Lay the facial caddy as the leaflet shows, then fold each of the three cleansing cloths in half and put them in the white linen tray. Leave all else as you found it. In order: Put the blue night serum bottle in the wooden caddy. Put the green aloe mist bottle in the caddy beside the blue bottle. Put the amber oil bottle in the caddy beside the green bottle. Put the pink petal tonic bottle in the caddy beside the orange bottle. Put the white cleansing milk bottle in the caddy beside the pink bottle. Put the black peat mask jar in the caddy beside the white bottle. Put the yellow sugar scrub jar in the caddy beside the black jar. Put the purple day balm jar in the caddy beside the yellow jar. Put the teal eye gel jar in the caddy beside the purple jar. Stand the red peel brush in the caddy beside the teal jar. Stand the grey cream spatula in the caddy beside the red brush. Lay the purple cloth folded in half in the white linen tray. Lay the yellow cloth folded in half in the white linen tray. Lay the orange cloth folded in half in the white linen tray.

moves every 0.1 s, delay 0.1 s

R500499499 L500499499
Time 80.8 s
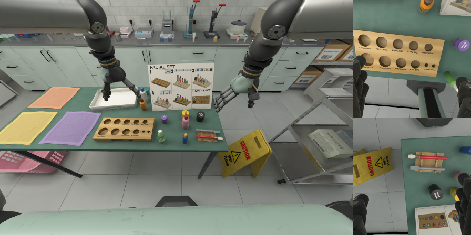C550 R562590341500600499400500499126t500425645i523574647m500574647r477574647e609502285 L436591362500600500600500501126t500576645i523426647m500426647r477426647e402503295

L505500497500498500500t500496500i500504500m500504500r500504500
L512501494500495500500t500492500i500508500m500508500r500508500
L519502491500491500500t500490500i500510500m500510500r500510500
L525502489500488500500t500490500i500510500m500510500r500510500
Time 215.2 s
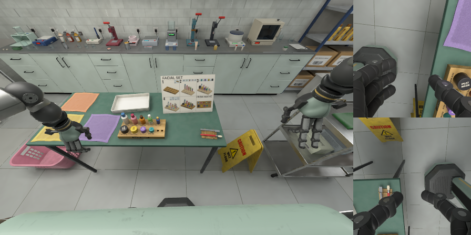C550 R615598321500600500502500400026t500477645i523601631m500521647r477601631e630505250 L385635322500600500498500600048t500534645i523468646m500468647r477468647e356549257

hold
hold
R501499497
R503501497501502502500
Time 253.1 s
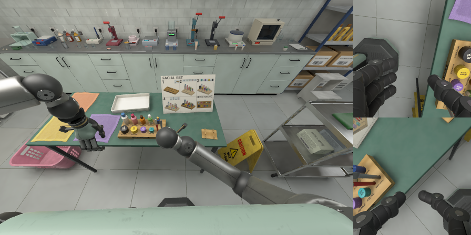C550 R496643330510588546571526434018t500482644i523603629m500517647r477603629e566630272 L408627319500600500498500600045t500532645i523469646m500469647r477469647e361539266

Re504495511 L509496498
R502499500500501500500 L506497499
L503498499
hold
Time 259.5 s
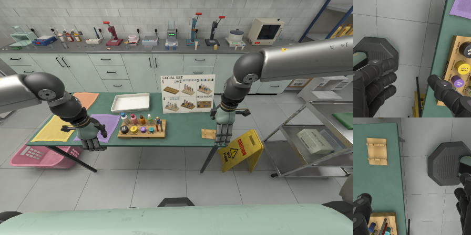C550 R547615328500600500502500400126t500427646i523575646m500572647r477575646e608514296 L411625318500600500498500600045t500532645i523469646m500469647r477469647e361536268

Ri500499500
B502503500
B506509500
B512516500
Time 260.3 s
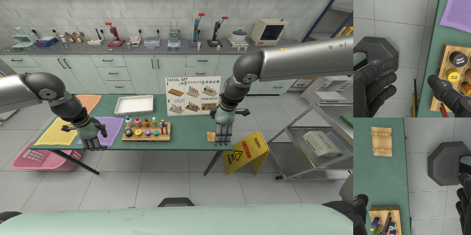C550 R547615328500600500502500400126t500424645i523574647m500574646r477575646e609514295 L411625319500600500498500600045t500532645i523469646m500469647r477469647e363536267

B532544500
B534547500
B538552501
B539553501
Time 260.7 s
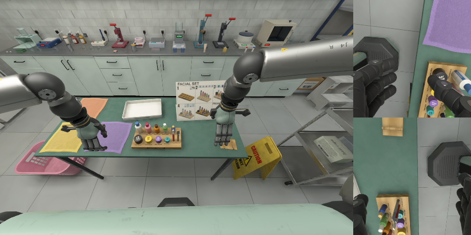C550 R547615328500600500502500400126t500424645i523574647m500574646r477575646e610514294 L411625319500600500498500600045t500532645i523469646m500469647r477469647e363536266

B540556500
B541556500
B542558501
B540556501
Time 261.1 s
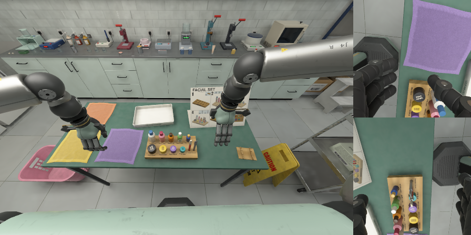C550 R547615328500600500502500400126t500424645i523574647m500574646r477575646e608514296 L411625318500600500498500600045t500532645i523469646m500469647r477469647e361536268

B540555500
B539553500
B538552501
B534547501
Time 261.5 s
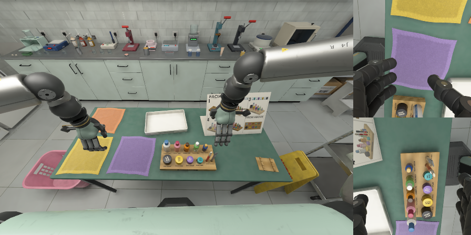C550 R548615327500600500502500400126t500424645i523574647m500574646r477575646e611514294 L411625318501600500498500600045t500532645i523469646m500469647r477469647e364536266

B532544500
B529539500
B524533500
B521529501
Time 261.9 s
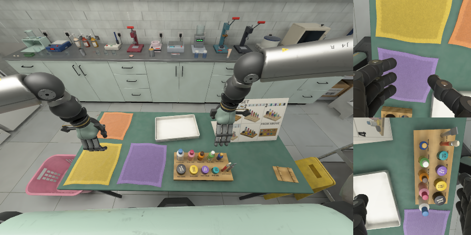C550 R548615327501600500502500400126t500424645i523574647m500574646r477575646e609514295 L412625318501600500498500600045t500532645i523469646m500469647r477469647e362536267

B516522500
B511515500
B506509500
hold
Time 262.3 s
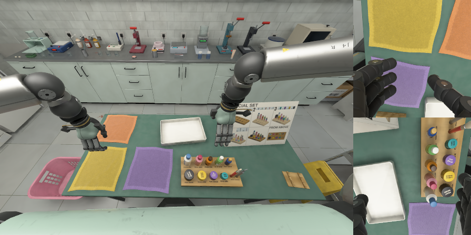C550 R548615327501600500502499400126t500424645i523574647m500574646r477575646e610514294 L412626318501600500498500600045t500532645i523469646m500469647r477469647e363536267

hold
hold
hold
hold
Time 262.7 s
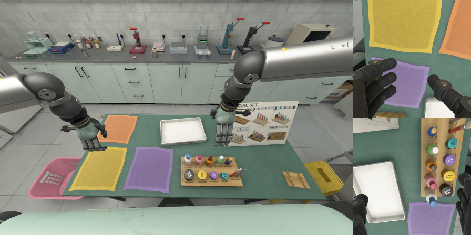C550 R547615328500600500502500400126t500424645i523574647m500574646r477575646e608514296 L411625319500600500498500600045t500532645i523469646m500469647r477469647e361536268

hold
hold
hold
hold
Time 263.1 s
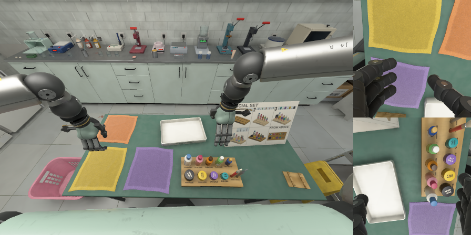C550 R548615327500600500502500400126t500424645i523574647m500574646r477575646e608514295 L411625318501600500498500600045t500532645i523469646m500469647r477469647e361536267

hold
R501501499 L501500499
R500506499e499507501 L500506499e501506502
R500514499e499515501 L500514499e501515502
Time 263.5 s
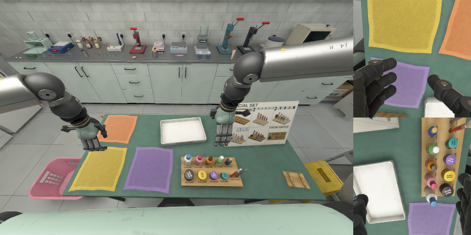C550 R547616328500600500502500400126t500424645i523574647m500574646r477575646e608514296 L411626319501600500498500600045t500532645i523469646m500469647r477469647e361536268

R501521499e499522502 L501521499e501521502
R501524499e499524503 L501524499e501522503
R501522499e499521502 L501521499e501520502
R501520499e499520501 L501519499e501519502
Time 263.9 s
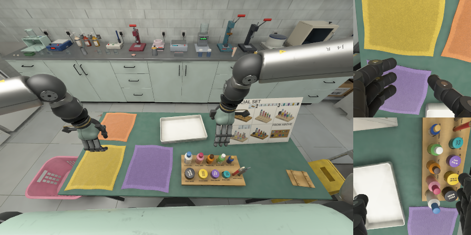C550 R547617328500600500502500400126t500424645i523574647m500574646r477575646e608514296 L411627318500600500498500600045t500532645i523469646m500469647r477469647e361536268

R501514498e499518499 L501514498e501518501
R500506498e499510499 L500506499e501511500
hold
hold
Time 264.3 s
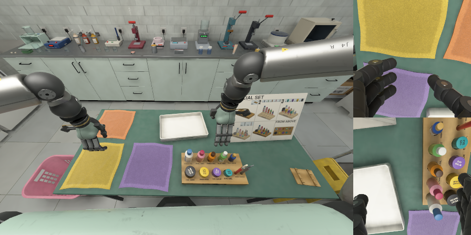C550 R547615327500600500502500400126t500424645i523574647m500574646r477575646e608514295 L411625319501600500498500600045t500532645i523469646m500469647r477469647e361536268

R501500499 L501500498
hold
R500500499t500502500i500498500m500498500r500497500 L501500499
R494501497t500506500i500495500m500494500r500494500 L504502498
R488501494t500508500i500492500m500492500r500491500 L507505497
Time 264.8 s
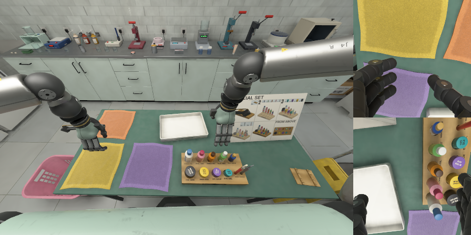C550 R547615327500600500502500400126t500425645i523573647m500573647r477574646e608514296 L411625318501600500498500600045t500532645i523469646m500469647r477469647e361536268

R483501493t500510500i500490500m500490500r500490500 L509507496500501500500
R480502492500501500500t500510500i500490500m500490500r500490500 L510507496
R477503491t500508500i500490500m500489500r500490500 L510508495
R476503491t500507500i500490500m500489500r500489500 L511509495500501500500
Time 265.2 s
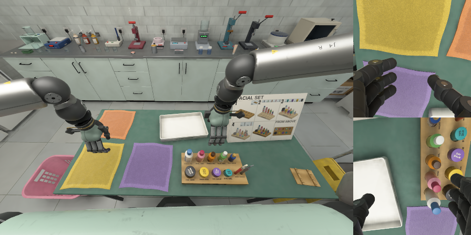C550 R540616325501600500501500400108t500435646i523562647m500562647r477562647e603514299 L415628317500600500499500600045t500532645i523469646m500469647r477469647e362537270

R473503490500501500500t500506499i500489500m500489500r500489500 L512509495
R470503488t500507499i500489500m500489500r500489500e473499514 L513510495500501500500
R467504487500501501500t500507499i500489500m500489500r500489500e470498513 L514511495500502500500
R465504487499501501500t500508500i500489500m500489500r500488500 L515512494
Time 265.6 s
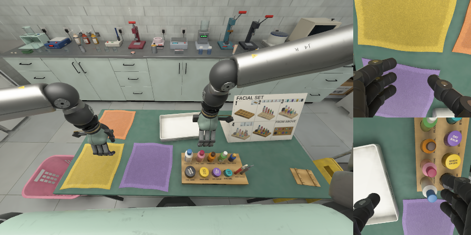C550 R528618321501600500500500400087t500443645i523549647m500548647r477549646e593514305 L419633316500600500500500600045t500532645i523469646m500469647r477469647e364538274

R464504487499502501500t500509500i500489500m500488500r500488500 L515511494500501500500
R464504487t500510500i500488500m500489500r500489500 L514511494500502500500
R464504487500502500500t500510500i500495500m500495500r500495500 L515512494
R464504486t500510500i500495500m500496500r500496500 L515512494500501500500
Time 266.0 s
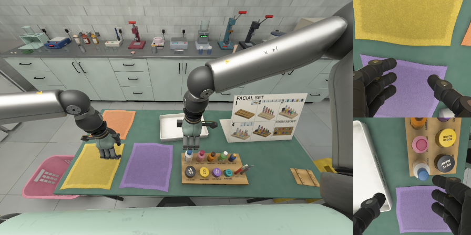C550 R512620316500600499498499400065t500452645i523536647m500535647r477535647e578514311 L426638313500600499503501600045t500532645i523469646m500469647r477469647e367539279

R464504486500501501500t500510500 L516512494500502500500
R465505487500501501500t500507500i500499500m500499500r500499500e464504505 L515512495e511502516
R466508487500502500500t500506499i500495499m500495499r500495499 L515512494499501500500
R468512487t500501500i500499500m500499500r500499500 L514513495500501500500
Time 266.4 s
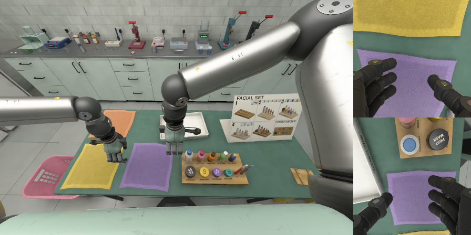C550 R496622311500600498496499400051t500463645i523532647m500532647r477532647e562516314 L432644311500600499505501600045t500532645i523469646m500469647r477469647e371541286

R473521488500501501500t500503500 L513514495500501500500
R481529491500501501500t500507499i500497500m500498500r500498500 L511514495500501500500
R491534494t500515497i500493499m500493499r500493499 L509514496
R498536496t500502500i500501500m500501500r500501500 L507514497
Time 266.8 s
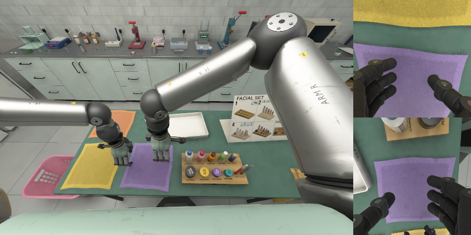C550 R483633306501600498493498400043t500468644i523529647m500529647r477529646e546526317 L438652309500600498507502600045t500532645i523469646m500469647r477469647e377545292

R500537496i500503500e490524505 L506514497
R501534497e492523504 L504514498
R501531497m500502500e493521503 L503513498
R501529497e495520503 L503512498
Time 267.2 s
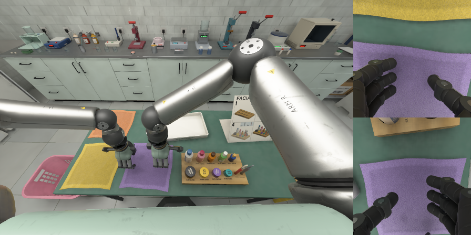C550 R483647305501600498493498400042t500470645i523530647m500530647r477530646e543534319 L439657308500600498507502600045t500532645i523469646m500469647r477469647e378548294

R501525498e495519502 L502510498
R501522499t500499500e497516502 L501509498
R502520498e496515501 L501508499
R501517499e498514501 L501507499
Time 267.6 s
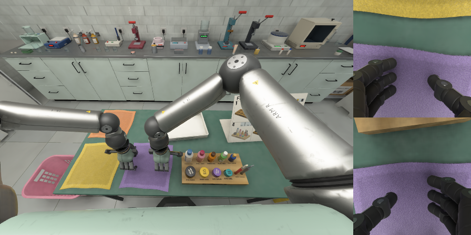C550 R483659304500600498493498400044t500469645i523530647m500531647r477530646e540542320 L440662308500600498507502600045t500532645i523469646m500469647r477469647e379551295

R501514499e499511501 L501506499
R501511498e497508500 L501505499
R501508499 L502504499
R501507499 L501503499
